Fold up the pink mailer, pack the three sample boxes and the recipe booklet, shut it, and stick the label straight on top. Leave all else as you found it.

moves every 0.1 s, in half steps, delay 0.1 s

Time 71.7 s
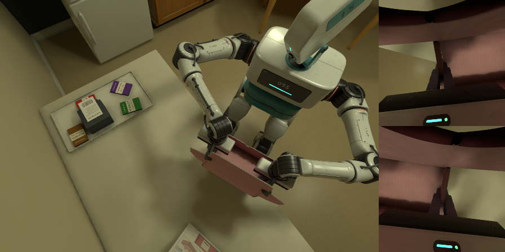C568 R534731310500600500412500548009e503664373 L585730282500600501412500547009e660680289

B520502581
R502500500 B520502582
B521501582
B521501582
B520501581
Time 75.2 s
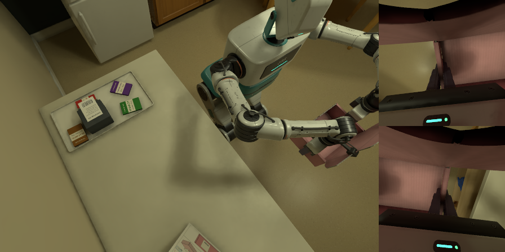C568 R626730323500600500419500442009e550664326 L673730356500600500419500442009e698680428

B462499515
R500502498 B471499512
B480500508
B490500504
L500500498 B497500498
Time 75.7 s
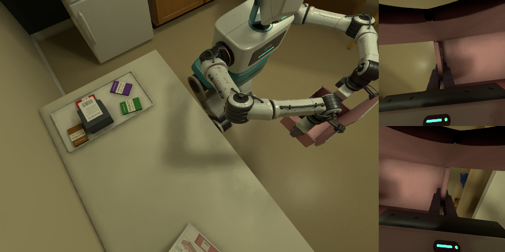C568 R621730339501600500422500438009e546664336 L666730374500600500422500438009e689680444

B500500490
B499500480
R498500502 B498500470
L498498498 B496500460
R498500500 B495501452
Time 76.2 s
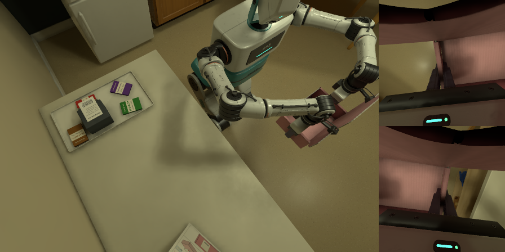C568 R612731336500600500417500444009e535665339 L660730368500600501417500444009e687680433

B495501445
B495500438
R498500500 L498500498 B495500432
B495500427
B494500424
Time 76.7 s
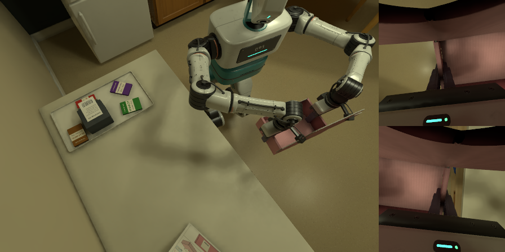C568 R582731331500600500406501465009e506665353 L636730351500600501406500465009e677680407

B494500422
B494501421
R500500502500500502500 B494501422
B494501424
R500500500 B494500426
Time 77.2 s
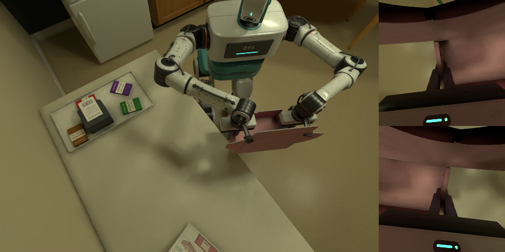C568 R543731335500600500400500494009e478664379 L601730338500600501400500494009e657680380

B495500430
B495500436
B496500443
B496500451
R502500500 B497500459
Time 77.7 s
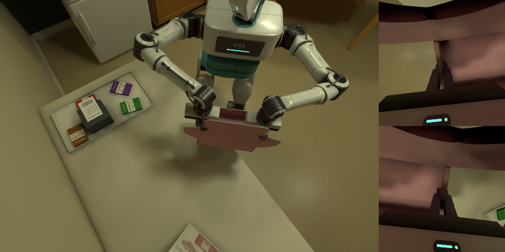C568 R513731347500600500402500519009e461665404 L570730336500600501402500519009e636680363

B497500468
L502500500 B498500477
L502500500500498502500 B499500487
R502500498
hold
